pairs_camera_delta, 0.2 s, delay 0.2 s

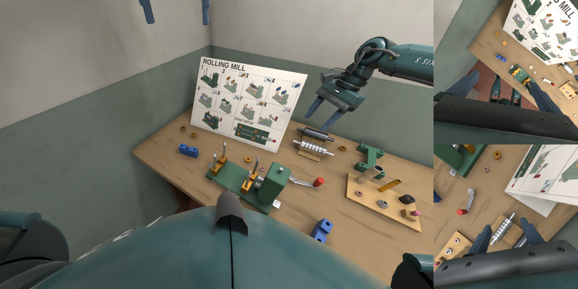R 346 -82 502, -26 71 66, -31 -71 63, 62. L -84 -272 308, -1 67 74, 100 6 -4, 110. Base. Head 4 48. Camera 473, 0 -67 -74

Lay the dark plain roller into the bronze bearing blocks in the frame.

R: position x=+74 y=-10 z=+69 rotation rx=+0.2 ry=+29.2 rz=+27.2 | L: position x=+0 y=+0 z=+0 | head pan=+0.0 tilt=-0.1
